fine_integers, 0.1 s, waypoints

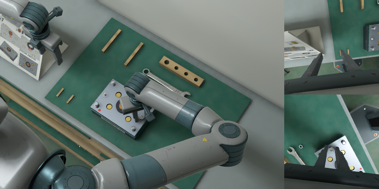R 463 -149 85, 0 -1 -100, -77 64 0, 28. L 447 236 174, 0 1 -100, 0 -100 -1, 68. Base. Camera -10 -527 1658, 32 25 -92, 57 -82 -3
46255,-14860,8510,13309,-28412,95,2791,44716,23558,17418,-31360,7,46,6828,0,0,0

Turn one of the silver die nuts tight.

46217,-14764,8506,13118,-28464,70,791,44767,23523,17437,-31420,16,36,6827,7,-29,4
